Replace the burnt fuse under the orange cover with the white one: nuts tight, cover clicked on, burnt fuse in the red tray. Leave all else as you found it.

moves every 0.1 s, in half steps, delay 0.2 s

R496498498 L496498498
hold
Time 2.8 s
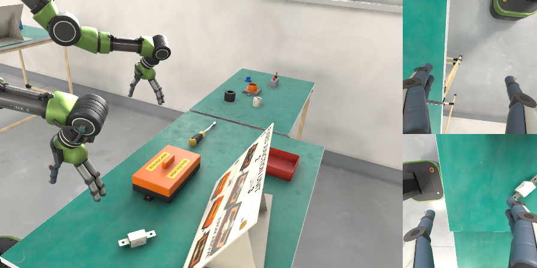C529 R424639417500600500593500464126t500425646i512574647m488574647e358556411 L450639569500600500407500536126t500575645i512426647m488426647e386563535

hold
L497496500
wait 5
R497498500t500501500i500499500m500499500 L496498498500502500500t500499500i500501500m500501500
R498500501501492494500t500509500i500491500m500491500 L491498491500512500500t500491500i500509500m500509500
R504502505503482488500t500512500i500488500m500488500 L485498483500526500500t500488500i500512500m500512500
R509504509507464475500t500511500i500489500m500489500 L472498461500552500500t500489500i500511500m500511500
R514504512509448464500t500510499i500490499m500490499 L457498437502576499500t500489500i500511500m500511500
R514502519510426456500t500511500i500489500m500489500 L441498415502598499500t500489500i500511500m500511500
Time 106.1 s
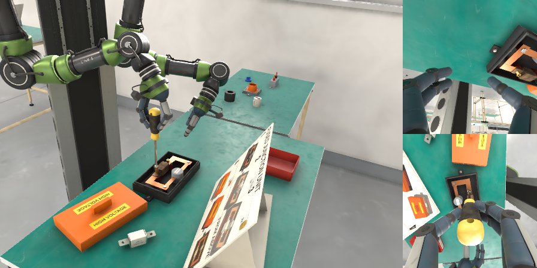C529 R471615465499600499411500545022t500479645i512516646m488520645e373583482 L497646515460591508481500402060t500539637i512462639m488462639e438580537

R496494505499630498500
R498496504499650498500
R501496504499656498500
R501496504497650500500
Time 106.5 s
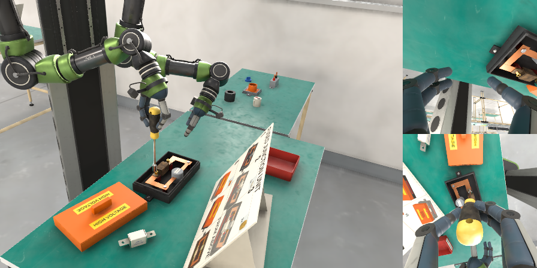C529 R470614465499600499429500571022t500479645i512516646m488520645e376583482 L497646515460591508481500402060t500539637i512462639m488462639e438580537

R500504503497608500500
R498512501497552502500
R497514500498472501500
R497508500501408502500
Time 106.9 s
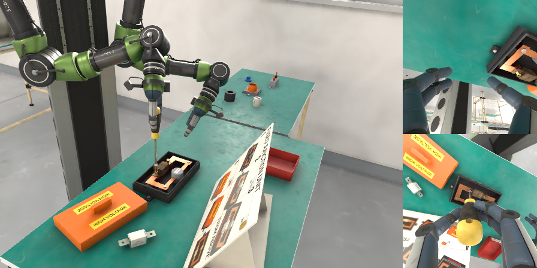C529 R471614466500600500503500600022t500479645i512516646m488520645e388580483 L497646515460591508481500402060t500539637i512462639m488462639e438580537

R494506499501366502500
R495506496500350500500
R498506497499344498500
R499506496500350497500
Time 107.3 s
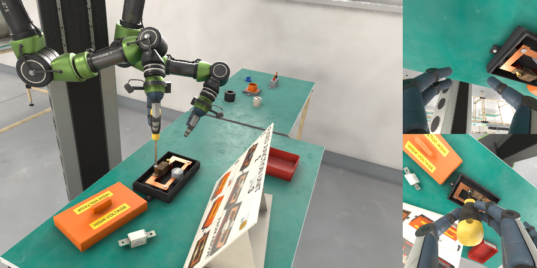C529 R471615466499600500471500596022t500479645i512516646m488520645e383581483 L497646515460591508481500402060t500539637i512462639m488462639e438580537

R502506496499392496500
R500506497499440496500
hold
hold
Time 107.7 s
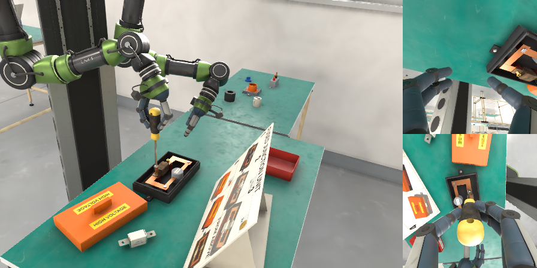C529 R471615465500600499411500545022t500479645i512516646m488520645e373583482 L497646515460591508481500402060t500539637i512462639m488462639e438580537

hold
hold
R498496501
R497488502501506502500
R497488502501548502500
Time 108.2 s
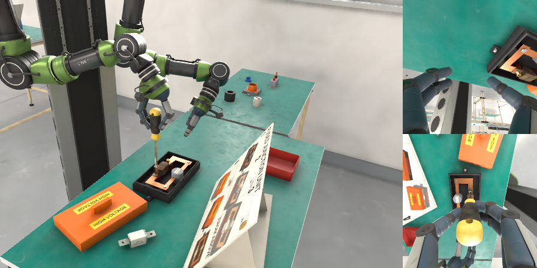C529 R471615465501600499407501536022t500479645i512516646m488520645e372583482 L497646515460591508481500402060t500539637i512462639m488462639e438580537

R495490504501596502500
R495494504498632501500
R498496504497648500500
R500496503497654500500
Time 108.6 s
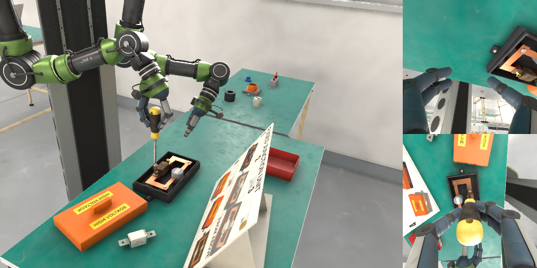C529 R471614465499600500417499556022t500479645i512516646m488520645e374583482 L497646515460591508481500402060t500539637i512462639m488462639e438580537

R500496503497648500500
R500504503497608500500
R498512501496552501500
R497514500498474501500
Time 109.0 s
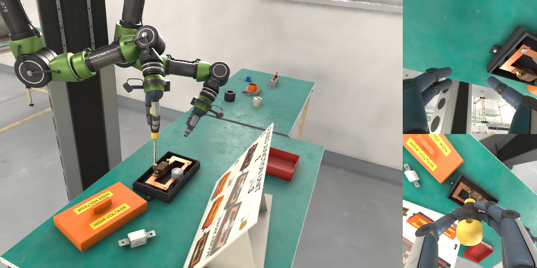C529 R471614466499600500486500599022t500479645i512516646m488520645e385581483 L497646515460591508481500402060t500539637i512462639m488462639e438580537

R497508500501410502500
R494506499501368502500
R496506498500350500500
R498506497499344498500
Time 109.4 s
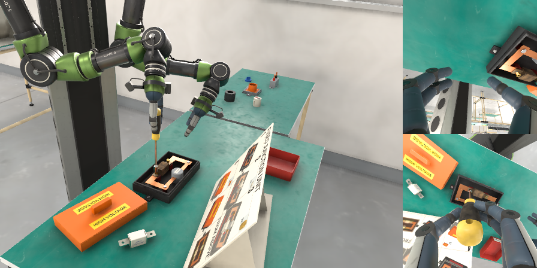C529 R471615466499600499491500600022t500479645i512516646m488520645e386580483 L497646515460591508481500402060t500539637i512462639m488462639e438580537

R499504496500350497500
R500496497500390497500
R500488497500446497500
R498488501500524497500
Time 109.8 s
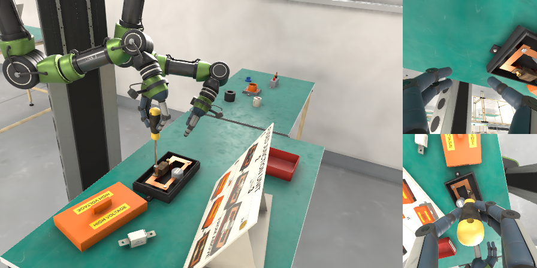C529 R471615466499600499419499559022t500479645i512516646m488520645e375583482 L497646515460591508481500402060t500539637i512462639m488462639e438580537

R497490502499590498500
R496494505500632500500
R498496504499650498500
R498496504497654500500
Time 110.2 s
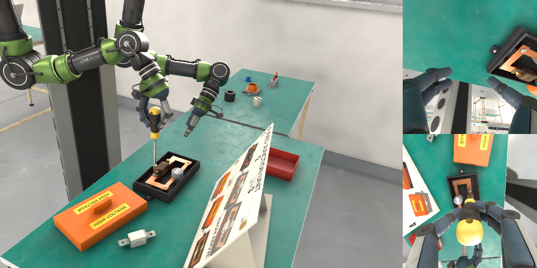C529 R471614465499600499417500555022t500479645i512516646m488520645e374583482 L497646515460591508481500402060t500539637i512462639m488462639e438580537

R500496503497648500500
R500504503496608501500
R498512501498552501500
R497514500498474501500
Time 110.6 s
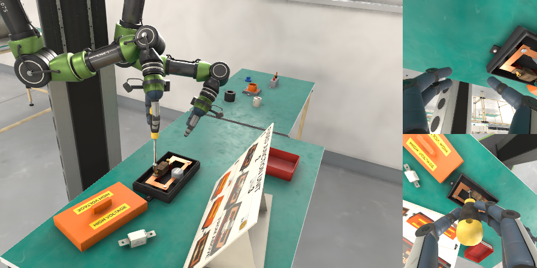C529 R470614466499600500487500599022t500479645i512516646m488520645e385581483 L497646515460591508481500402060t500539637i512462639m488462639e438580537

R497508500501410502500
R496506498500366500500
R496506498500348500500
R498506497499344498500
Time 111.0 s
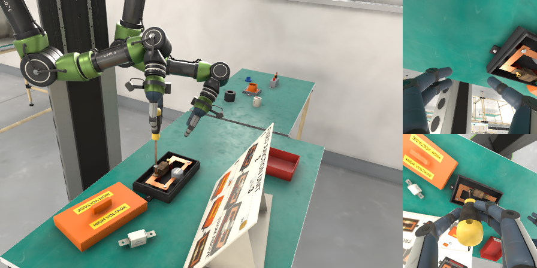C529 R471615466499600499491500600022t500479645i512516646m488520645e386580483 L497646515460591508481500402060t500539637i512462639m488462639e438580537

R499504496499350498500
R500496497500392497500
R500488497500448497500
R498488501500524497500
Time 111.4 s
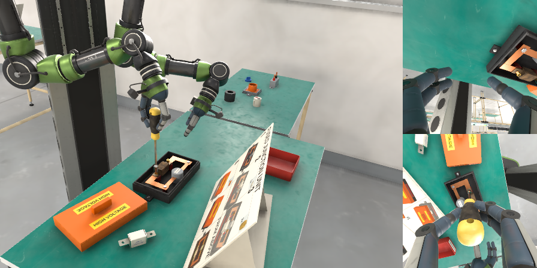C529 R471615466499600499419500559022t500479645i512516646m488520645e375583482 L497646515460591508481500402060t500539637i512462639m488462639e438580537

R497490502499588498500
R496494505500630500500
R498496504499650498500
R498496504497656500500
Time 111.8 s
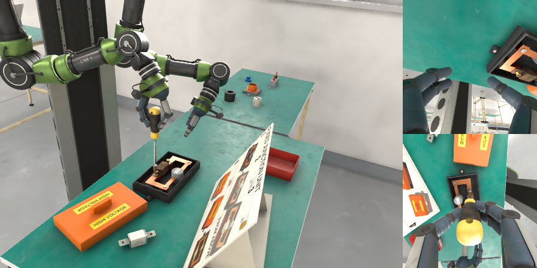C529 R471614465499600499417500555022t500479645i512516646m488520645e374583482 L497646515460591508481500402060t500539637i512462639m488462639e438580537

R500496503497650500500
R500504503497608500500
R498512501497552500500
R497514500498472501500
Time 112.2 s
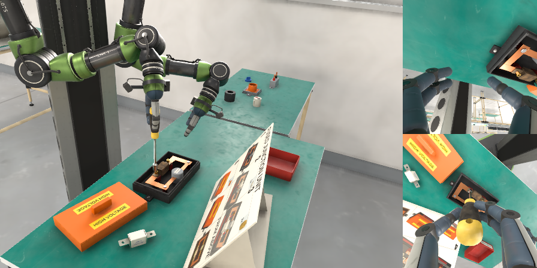C529 R470614466499600500487500599022t500479645i512516646m488520645e385581483 L497646515460591508481500402060t500539637i512462639m488462639e438580537

R497508500501408502500
R496506498501366502500
R496506498500350500500
R498506497499344498500
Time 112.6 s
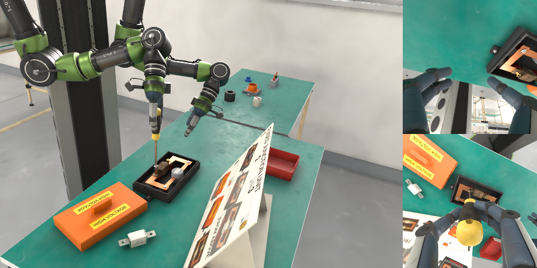C529 R471615466499600500491500600022t500479645i512516646m488520645e386581483 L497646515460591508481500402060t500539637i512462639m488462639e438580537

R499504496499350498500
R500496497499392496500
R500488497499448496500
R498488501500524497500
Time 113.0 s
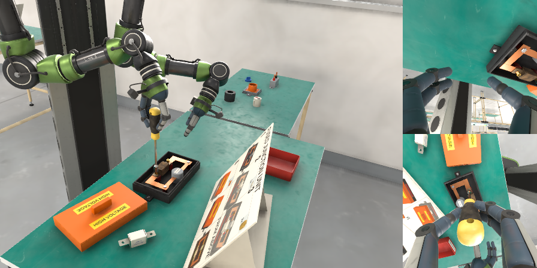C529 R471615466499600499419499559022t500479645i512516646m488520645e375583482 L497646515460591508481500402060t500539637i512462639m488462639e438580537

R497490502500588500500
R496494505500630500500
R498496504499650498500
R500494503497656500500
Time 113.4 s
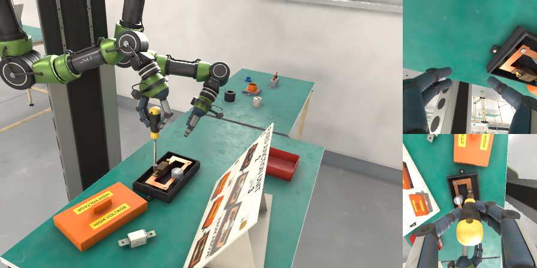C529 R471614465499600499417500555022t500479645i512516646m488520645e374583482 L497646515460591508481500402060t500539637i512462639m488462639e438580537

R500496503497650500500
R500504503497608500500
R498512501498552501500
R497514500498472501500
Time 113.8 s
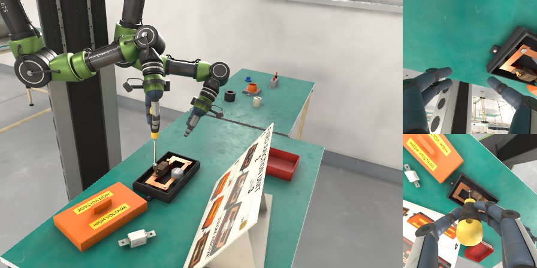C529 R471614466500600500487500599022t500479645i512516646m488520645e385581483 L497646515460591508481500402060t500539637i512462639m488462639e438580537

R497508500500408503500
R494506499500366500500
R496506498500350500500
R498506497500344500500
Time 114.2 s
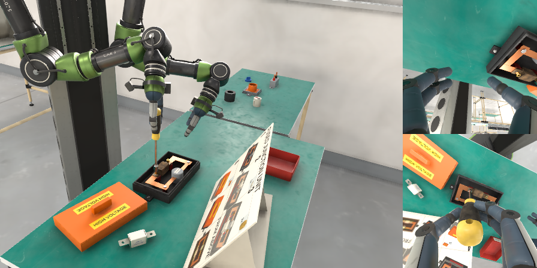C529 R471615466499600499491500600022t500479645i512516646m488520645e386580483 L497646515460591508481500402060t500539637i512462639m488462639e438580537

R499504496499350498500
R502496496499392496500
R500488497499448496500
R498488501500524497500
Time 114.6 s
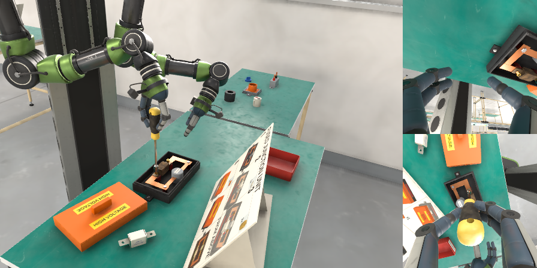C529 R471615466498600499419499559022t500479645i512516646m488520645e375583482 L497646515460591508481500402060t500539637i512462639m488462639e438580537

R495490504500588500500
R496494505500630500500
R498496504499650498500
R501494504497656500500
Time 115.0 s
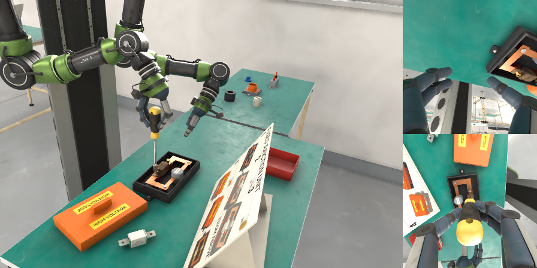C529 R471614465499600499417500555022t500479645i512516646m488520645e374583482 L497646515460591508481500402060t500539637i512462639m488462639e438580537

R500496503497650500500
R500504503497608500500
R498512501498552501500
R497514500498472501500
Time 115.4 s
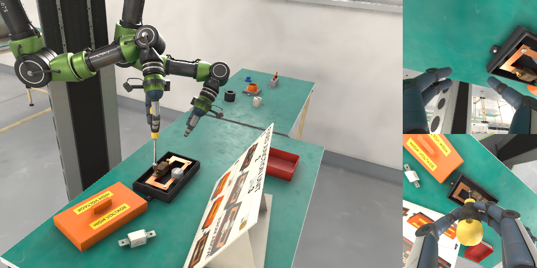C529 R471614466499600500487500599022t500479645i512516646m488520645e385581483 L497646515460591508481500402060t500539637i512462639m488462639e438580537

R496508498500408500500
R494506499500366500500
R496506498500350500500
R498506497500344500500
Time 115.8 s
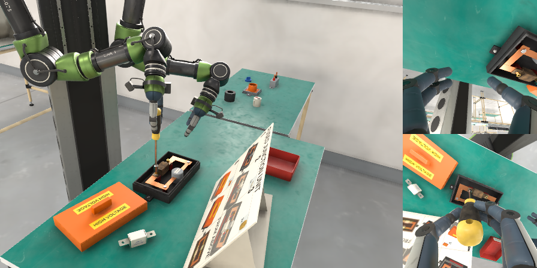C529 R471615466499600500491500600022t500479645i512516646m488520645e386581483 L497646515460591508481500402060t500539637i512462639m488462639e438580537

R499506496499350498500
R502506496499392496500
R502506499499440496500
hold
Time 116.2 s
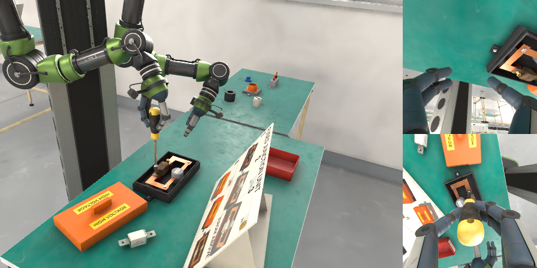C529 R471615466498600499419499559022t500479645i512516646m488520645e375583482 L497646515460591508481500402060t500539637i512462639m488462639e438580537

hold
hold
hold
R497496500
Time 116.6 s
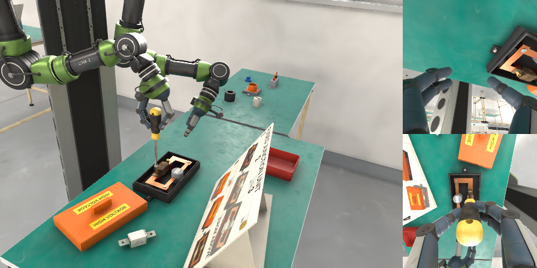C529 R471615465501600499407501536022t500479645i512516646m488520645e372583482 L497646515460591508481500402060t500539637i512462639m488462639e438580537

R496488501500506500500
R496488501500548500500
R494490502500596500500
R495494504498632501500
R496496505498648501500
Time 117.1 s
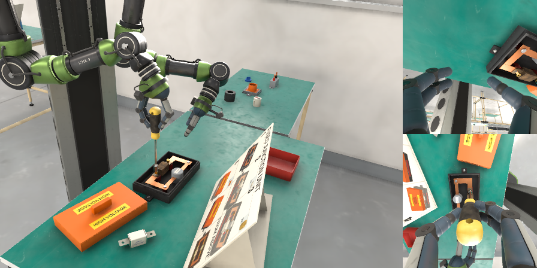C529 R471614465500600499409500542022t500479645i512516646m488520645e373583482 L497646515460591508481500402060t500539637i512462639m488462639e438580537

R501494504497654500500
R501496504497650500500
R501504502497608500500
R498514501498552501500
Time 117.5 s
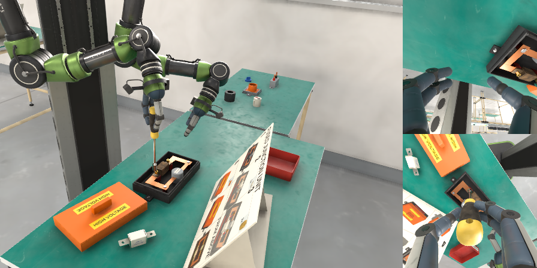C529 R470614466499600500466499594022t500479645i512516646m488520645e382582483 L497646515460591508481500402060t500539637i512462639m488462639e438580537

R497514500498474501500
R496508498500410500500
R494506499500366500500
R495506496500348500500
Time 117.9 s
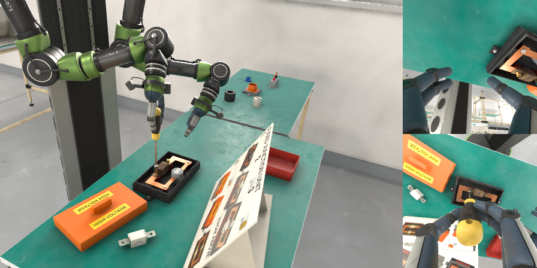C529 R471615466499600499506501600022t500479645i512516646m488520645e388580483 L497646515460591508481500402060t500539637i512462639m488462639e438580537

R498506497500344500500
R500504497499350498500
R502496496499392496500
R500488497499448496500
